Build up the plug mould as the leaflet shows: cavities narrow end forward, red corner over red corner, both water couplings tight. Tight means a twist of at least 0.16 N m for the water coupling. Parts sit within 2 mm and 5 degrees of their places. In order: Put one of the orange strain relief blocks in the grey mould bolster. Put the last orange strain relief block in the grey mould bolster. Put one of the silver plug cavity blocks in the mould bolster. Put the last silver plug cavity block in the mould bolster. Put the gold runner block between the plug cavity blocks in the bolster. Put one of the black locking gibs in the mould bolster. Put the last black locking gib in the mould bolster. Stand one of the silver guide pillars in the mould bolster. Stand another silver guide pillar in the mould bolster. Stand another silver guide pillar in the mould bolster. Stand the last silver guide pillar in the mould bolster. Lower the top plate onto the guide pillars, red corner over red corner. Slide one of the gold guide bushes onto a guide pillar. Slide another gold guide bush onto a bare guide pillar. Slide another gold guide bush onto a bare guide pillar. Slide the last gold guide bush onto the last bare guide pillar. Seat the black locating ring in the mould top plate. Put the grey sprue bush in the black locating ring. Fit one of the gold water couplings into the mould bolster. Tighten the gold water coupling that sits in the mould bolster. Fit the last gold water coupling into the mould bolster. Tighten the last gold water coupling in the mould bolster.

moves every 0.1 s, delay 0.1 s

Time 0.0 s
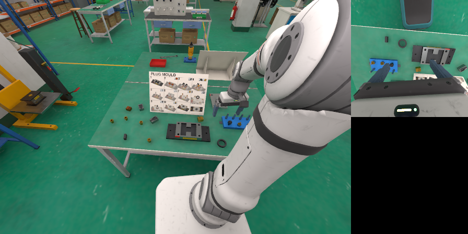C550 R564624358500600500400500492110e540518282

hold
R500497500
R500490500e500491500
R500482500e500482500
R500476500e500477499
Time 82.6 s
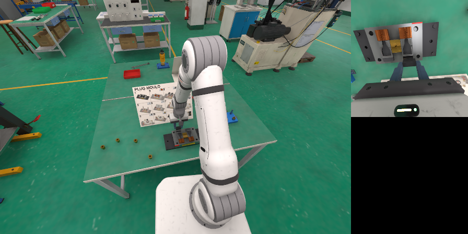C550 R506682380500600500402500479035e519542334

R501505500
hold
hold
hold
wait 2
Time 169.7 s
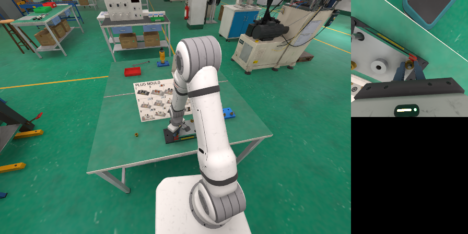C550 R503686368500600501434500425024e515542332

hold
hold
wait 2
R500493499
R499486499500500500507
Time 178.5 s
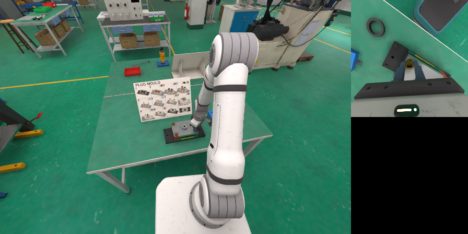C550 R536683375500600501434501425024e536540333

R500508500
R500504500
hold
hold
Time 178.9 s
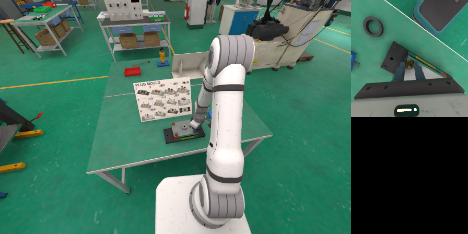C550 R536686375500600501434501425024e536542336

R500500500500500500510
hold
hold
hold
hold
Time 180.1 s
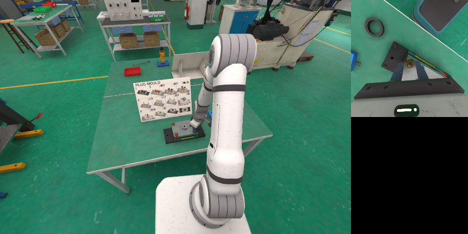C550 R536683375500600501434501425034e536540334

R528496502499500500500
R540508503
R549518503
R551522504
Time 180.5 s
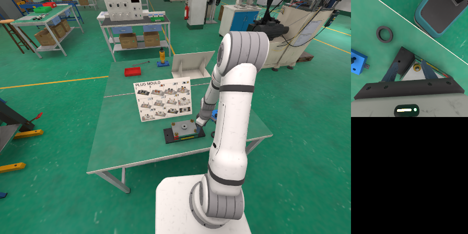C550 R547681376500600501434500425068e543540333

R548524503
R543525503500500499500
R534525502
R525522502
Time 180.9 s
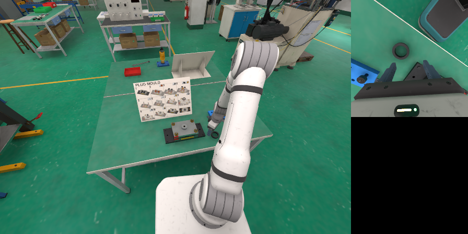C550 R566691377499600500434500425074e556548339

R514517501
R506511500
R502506500
hold
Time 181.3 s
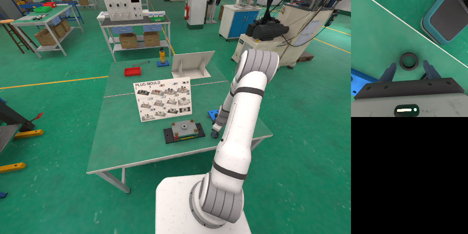C550 R573699377500600500434500425074e562554343

hold
hold
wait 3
R499504500499500500500
R499509501
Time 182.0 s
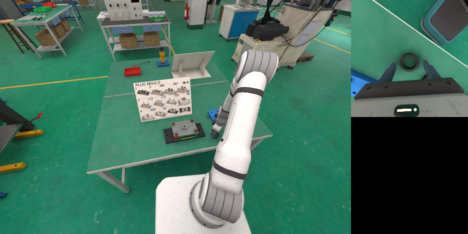C550 R573699378500600500434500425074e562554343

R499512501
R500510500
R500505500
hold
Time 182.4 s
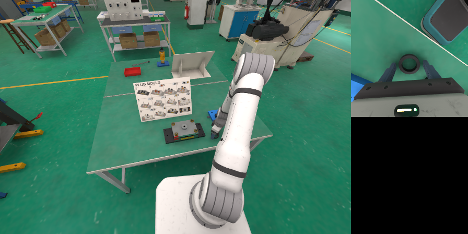C550 R573703378500600499434500425074e562558346

hold
R500500499500500500460
R500500499500500500460
R500500500500500500460
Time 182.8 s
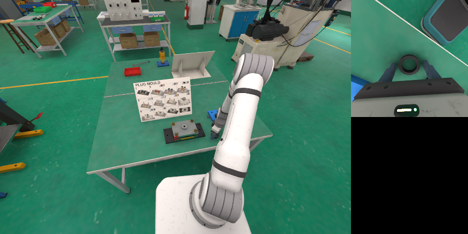C550 R573704378500600499434500425072e562558346

R500500500500500500460
R500500500500500500460
R500500500500500500490
R500500500500500500490
R500500500500500500490
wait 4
R500493500
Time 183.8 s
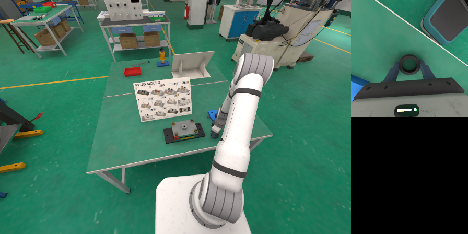C550 R573704378500600499434500425056e562558346

R499484500
R495470500
R490460500
R480456501
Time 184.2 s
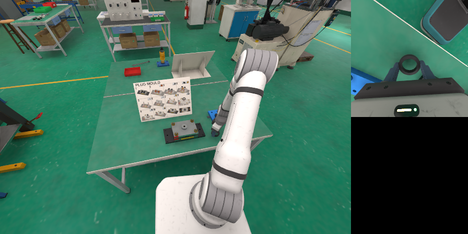C550 R572695378500600500434500425056e561553343

R471458502
R461465503
R454472504
R450481504
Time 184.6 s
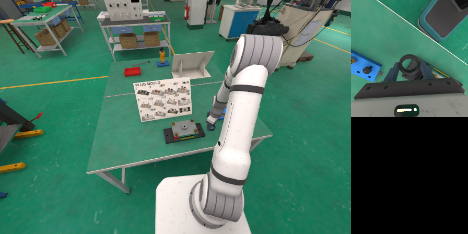C550 R559679379501600500434500425056e551541333

R447487504
R446492505
R446494505
R449497504
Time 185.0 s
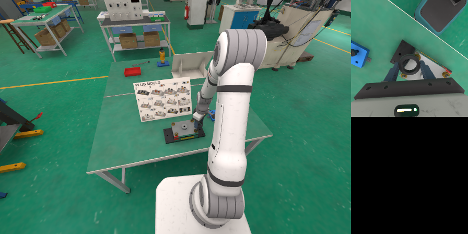C550 R537674381501600499434500425056e538537330

R453501504
R462506503
R473510502
R485511501
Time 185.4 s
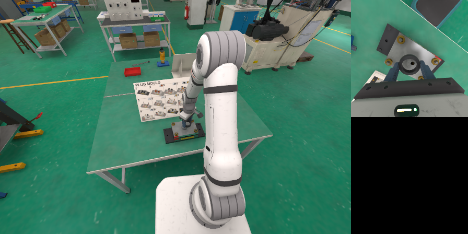C550 R519675382501600499434500425056e528539331

R494509501
R498505500
hold
hold
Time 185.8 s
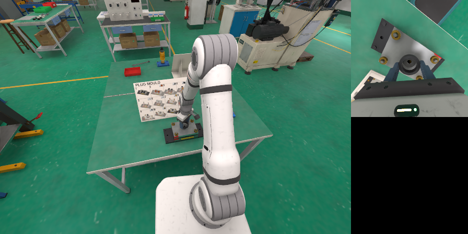C550 R516679382500600499434500425056e525541334

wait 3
R500499500
hold
hold
R500503500
R500507500
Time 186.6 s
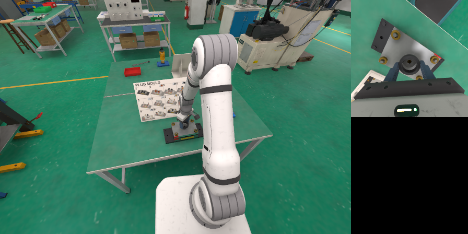C550 R516679382500600499434500425056e525541334

R500508500
R500507500501500500500
R500508500
R500510499
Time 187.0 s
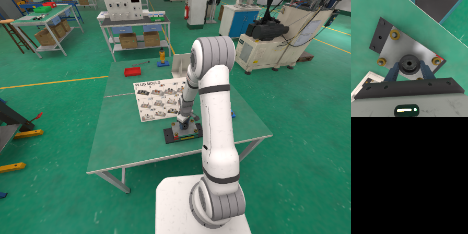C550 R516682382500600500434500425056e525543336

R500509500
R500507500
hold
hold
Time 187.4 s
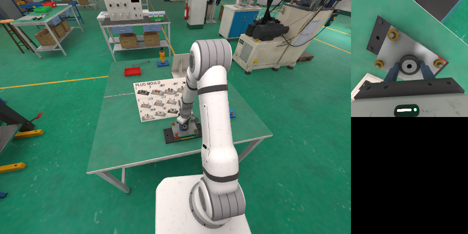C550 R516686382500600500434500425056e524545338

R500500500500500500511
hold
hold
hold
hold
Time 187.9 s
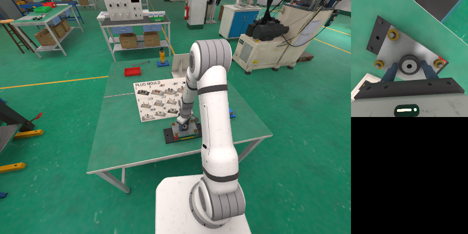C550 R516686382500600500434500425067e524545338

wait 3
R500493500
R502486500500500500477
R508478503
R516476507
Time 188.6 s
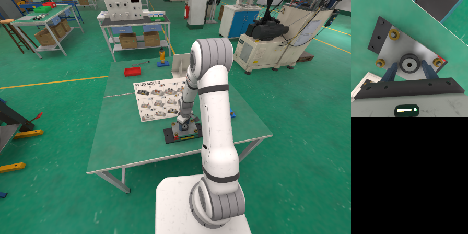C550 R517683382500600500434500425067e525543337

R529480516
R541489522
R548497525
R549501525
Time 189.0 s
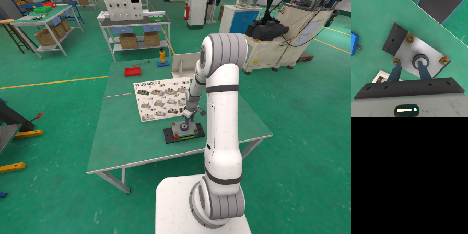C550 R528675388500600500434500425044e532541334

R548504525
R548505526
R549506525
R549506525
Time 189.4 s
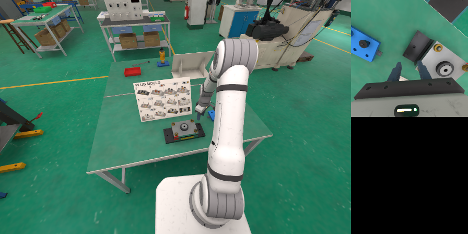C550 R548676399500600500434500425044e543546340

R548507525
R547509525
R544512523
R540515520
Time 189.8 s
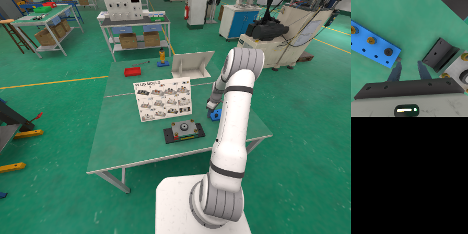C550 R568680409500600500434499425044e554554346

R530518515
R520519511
R510516506
R504511502
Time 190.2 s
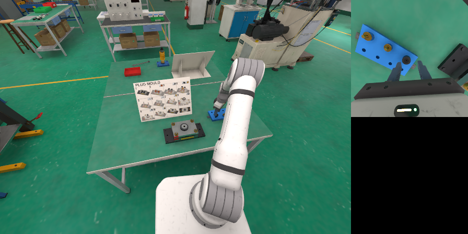C550 R581687416500600500434499425044e561564351

hold
R500501500
hold
hold
hold
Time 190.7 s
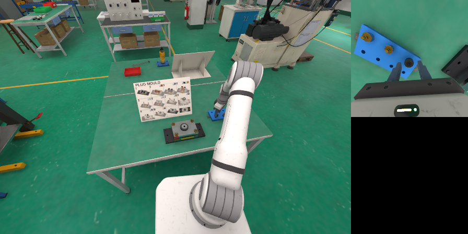C550 R582690417500600500434500425044e562567352

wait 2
R500504501
R500509502
R500511501
R500509500
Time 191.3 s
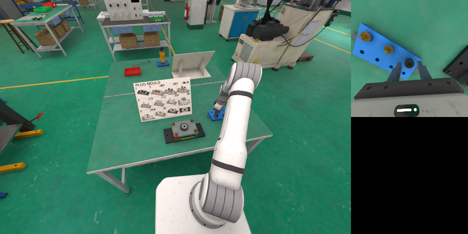C550 R582692417500600500434500425044e562568353

hold
R500501500
hold
R500500500500500500460
R500500500500500500460
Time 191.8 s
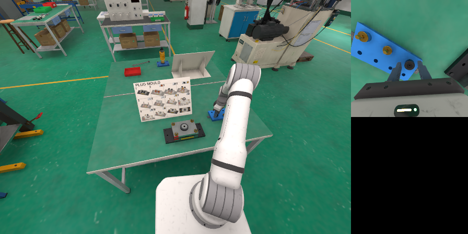C550 R582694417500600500434500425044e562569354

R500500500500500500460
R500500499500500500460
hold
hold
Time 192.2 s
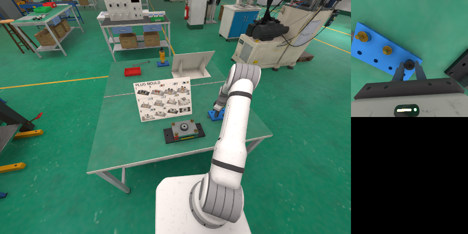C550 R582694417500600500434500425027e562570354

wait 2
R500493500
R499484500
R495474497
R488468493
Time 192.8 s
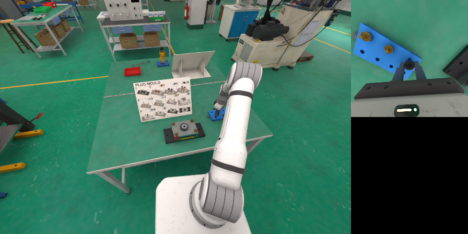C550 R582690417500600500434500425027e562568353

R476467487
R464471481
R456476476
R453480475
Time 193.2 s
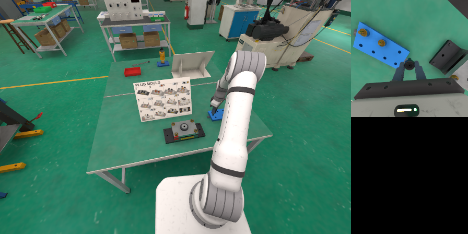C550 R570677411500600500434500425027e556556347

R452484474
R452486474
R451487474
R451487474
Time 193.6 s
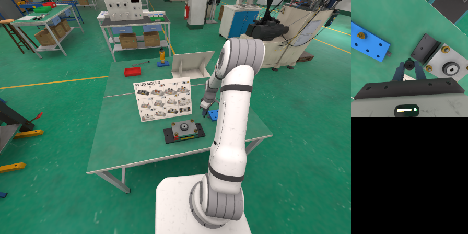C550 R550671400501600500434501425027e545545338

R452487474
R452488474
R454492475500500501500
R457497477
